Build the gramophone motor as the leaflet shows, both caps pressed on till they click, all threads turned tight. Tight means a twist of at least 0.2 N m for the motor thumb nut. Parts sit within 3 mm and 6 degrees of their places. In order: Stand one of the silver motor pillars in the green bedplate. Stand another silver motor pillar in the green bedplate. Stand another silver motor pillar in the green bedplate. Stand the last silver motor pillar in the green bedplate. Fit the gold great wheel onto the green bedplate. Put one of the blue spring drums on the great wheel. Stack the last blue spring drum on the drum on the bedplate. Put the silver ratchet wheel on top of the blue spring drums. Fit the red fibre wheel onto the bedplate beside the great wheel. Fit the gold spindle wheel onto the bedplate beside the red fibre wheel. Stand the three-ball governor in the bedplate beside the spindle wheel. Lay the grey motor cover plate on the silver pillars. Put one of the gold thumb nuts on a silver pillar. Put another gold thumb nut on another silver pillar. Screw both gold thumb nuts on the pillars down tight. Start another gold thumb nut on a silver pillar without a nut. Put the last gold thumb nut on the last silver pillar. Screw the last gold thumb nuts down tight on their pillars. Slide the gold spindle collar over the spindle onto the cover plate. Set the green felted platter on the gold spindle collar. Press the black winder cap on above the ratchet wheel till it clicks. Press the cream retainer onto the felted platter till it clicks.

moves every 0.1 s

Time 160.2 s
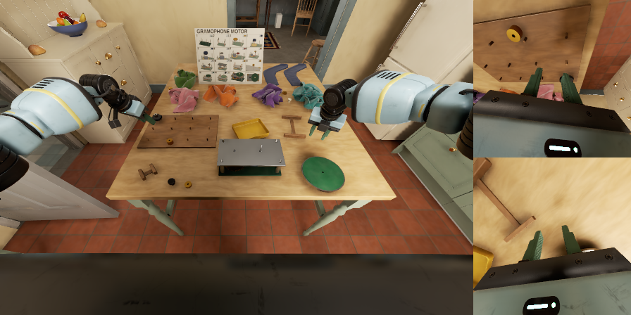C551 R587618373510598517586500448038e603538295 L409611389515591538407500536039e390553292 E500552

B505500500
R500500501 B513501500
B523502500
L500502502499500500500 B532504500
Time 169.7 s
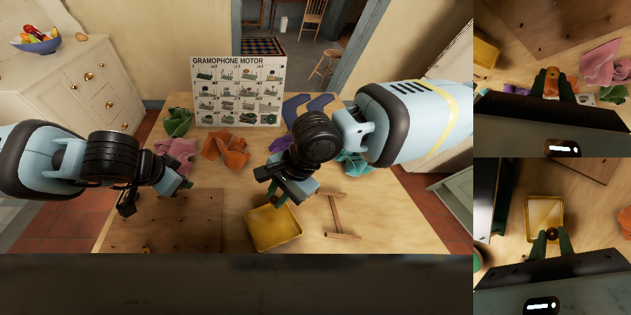C551 R525601294483598488441500581023e608525290 L466601309526591531425500566025e375549279 E500552

R486498482500482500500
R486498482500482500500
R487498481499482500500e481497509
R487498481500482500500e482494508
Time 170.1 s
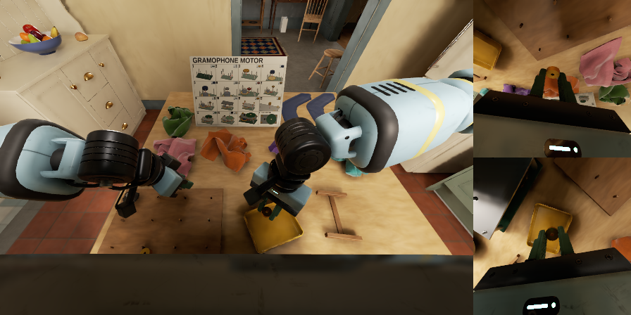C551 R519600286487598483421500562023e600524294 L466600308526592530425500566025e375549279 E500552

R488498483500483500500
R492498490500490500500
R498501496499497500500 L500502499
hold
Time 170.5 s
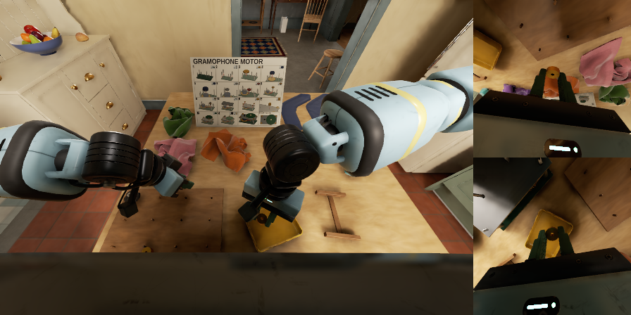C551 R516601283489598482414500551023e595525297 L466602309526591531425500566025e375550280 E500552

hold
B499500500
B494496500
B485490500
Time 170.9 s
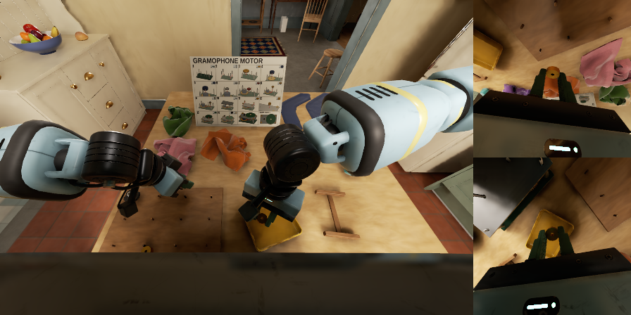C552 R516601282490598482414501552023e596524297 L466602309527591530425500566025e376550280 E500552

B474484500
B464478499
B456472499
B451469499
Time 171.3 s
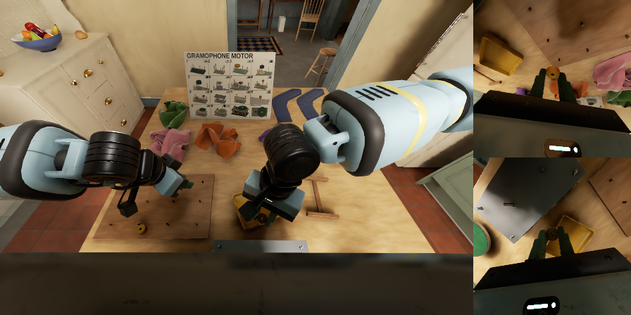C551 R516601283489598482414500552023e594524299 L466602309527591531425500566025e374550282 E500552

B447467500
B447467500
B449468499
B453470499
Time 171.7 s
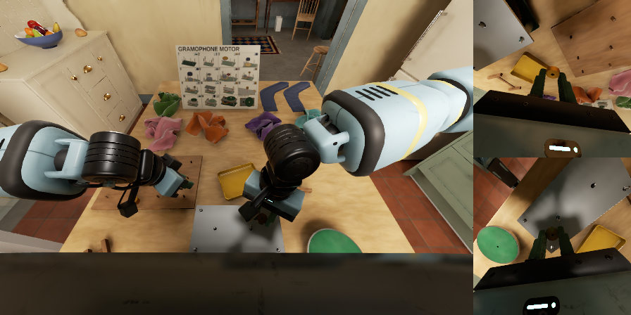C551 R516601283489598482414500552023e593525300 L466601309526591531425500566025e373550283 E500552

B459474500
B468480500
B478486499
B488493499
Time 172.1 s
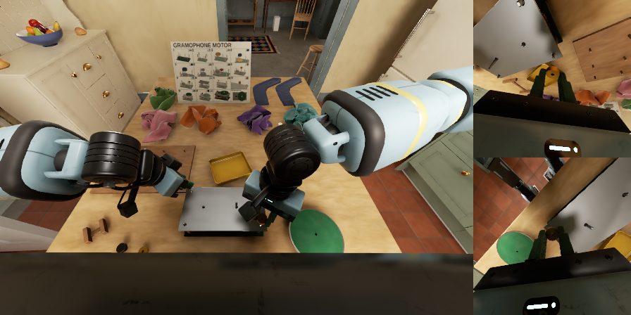C551 R516601283489598482414500552023e595525298 L466601309526591531424499566025e374550281 E500552

hold
hold
hold
hold
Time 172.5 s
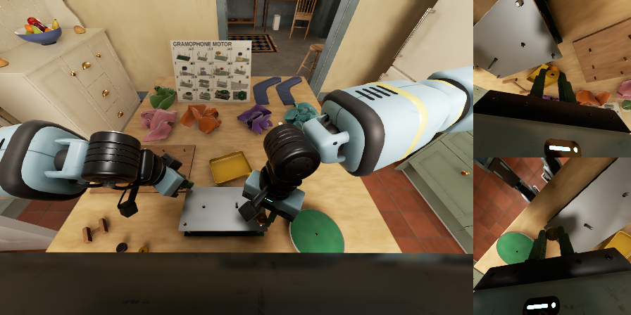C551 R516601283489598482414500552023e596524296 L466602309527591531425500566025e375550279 E500552

hold
hold
hold
hold
R501508500 L501508500
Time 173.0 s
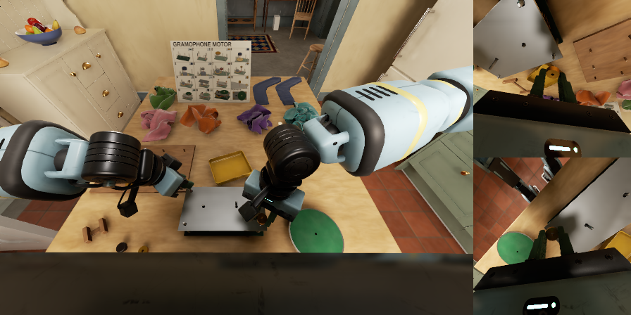C551 R516601283489598482414500552023e595524297 L466601309526591531425500566025e375550280 E500552

R502514500 L502515500
R501511501 L501511500
L500503501
hold
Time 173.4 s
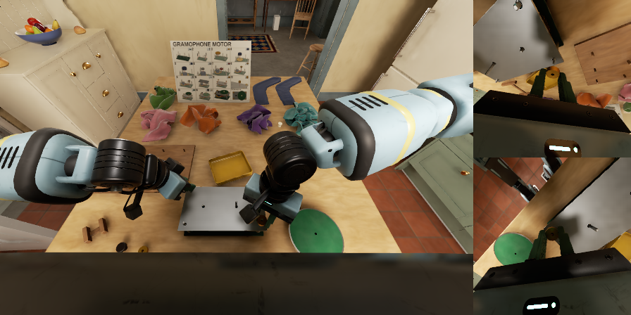C551 R516605283489598482414500552023e595527297 L466606309526591531425500566025e376552280 E500552

hold
R501507500 L501507501
R501514500 L501514501
R500514500 L501514501
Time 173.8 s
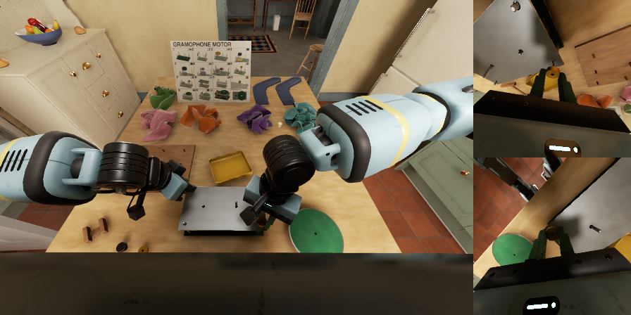C551 R516608283489598482414500552023e595529298 L467609309526592531425500566025e376554280 E500552

R500510501 L500509501
R500508500 L500507500
R500507500 L500507500
R500504500 L500505500
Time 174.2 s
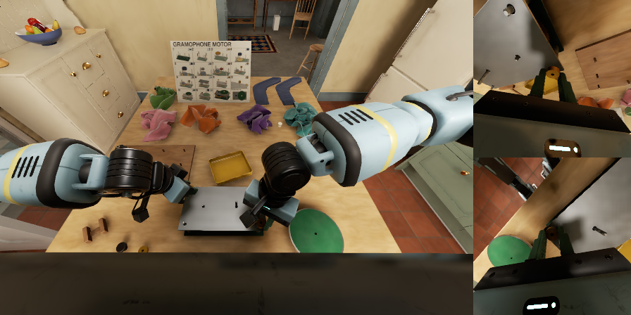C551 R516612283489598482414500552023e594532298 L467612309526591531424500566025e376556280 E500552

hold
hold
R500501499500500500513
hold
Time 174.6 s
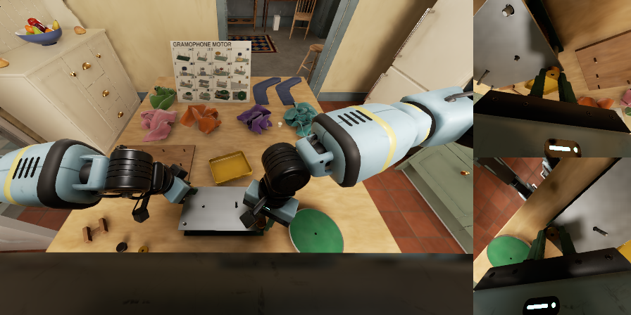C551 R516612283489598482414500552034e595532299 L467612310527591531425500566025e376556280 E500552

hold
hold
R500499501503500498500
R500499502508500496500e487487503
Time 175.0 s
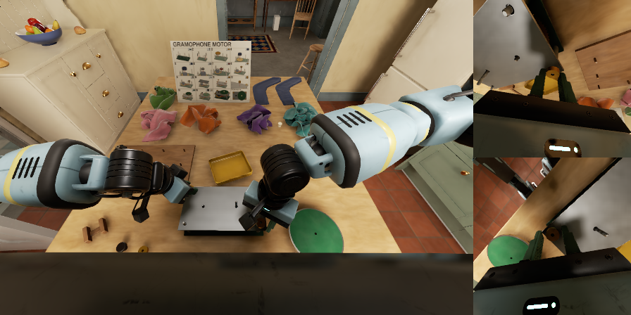C551 R516612283491599485414500552036e594531299 L467612310527591531425500566025e376556279 E500552

R500499502511499494500
R501501501512500493500
R501501501509500495500
R500500501504500498500
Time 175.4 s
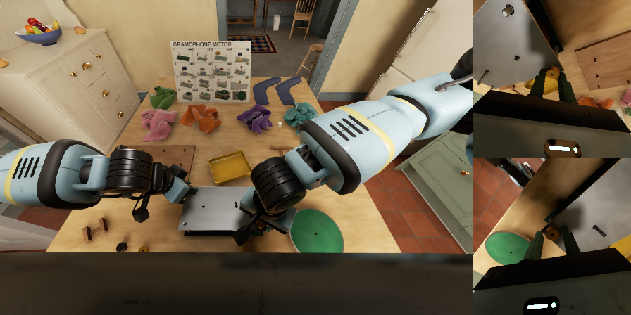C551 R517613283499600499414500551036e586526301 L467612310527591531425500566025e376556280 E500552

R500500501
hold
R500500500500500500494
hold
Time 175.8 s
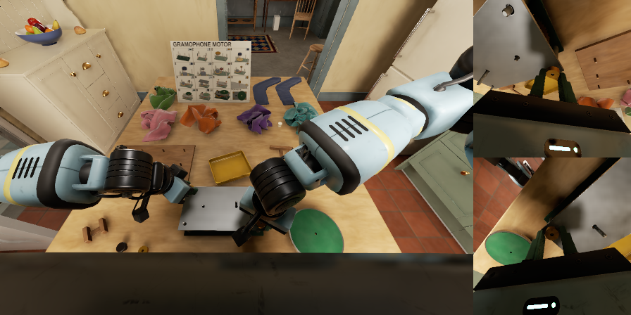C551 R517612284500600500414500551030e585526301 L467612310527591531425500566025e376556279 E500552

R500500500500500500494
hold
R500500500500500500494
hold
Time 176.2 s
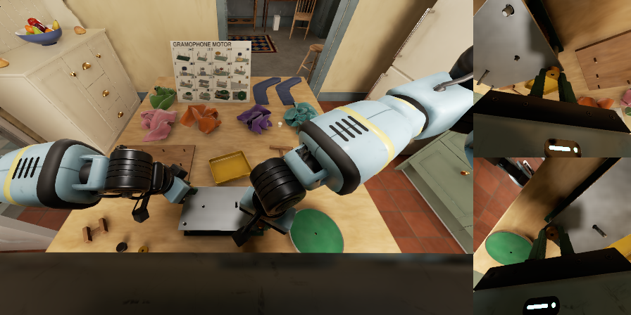C551 R517612284500600500414500551023e585526301 L467612310527591531425500566025e376556279 E500552

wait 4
L500502500500500500511
hold
hold
hold
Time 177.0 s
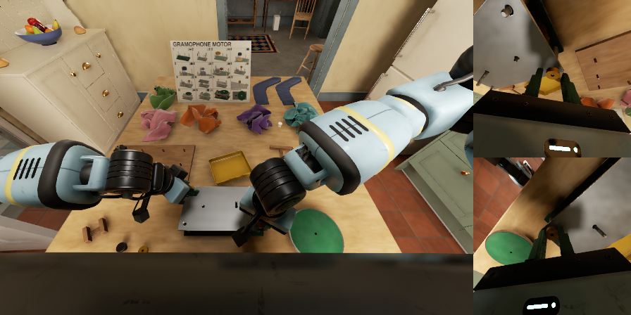C551 R517612283500600500414500551023e585526301 L467613309527591531425500566036e376556279 E500552

L500500499497500503500
L499500499491499507500
L499500499487499511500
L499501499486500512500e523489523
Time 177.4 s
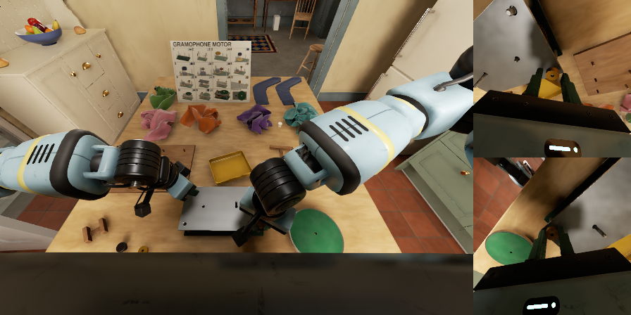C551 R517612283500600500414500551023e585526301 L466613309517596520424500565036e381555285 E500552

L499502498486500512500
L498502498486500512500
L499501498489500509500
L499500499494500504500
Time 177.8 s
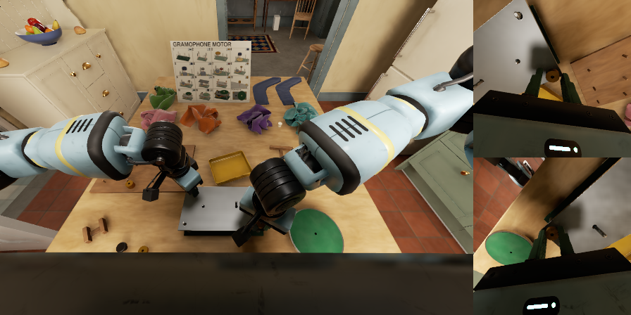C551 R517612283500600500414500551023e585526301 L466614308501600501424500565036e390552292 E500552

L499500500
hold
L500500501501500500494
hold
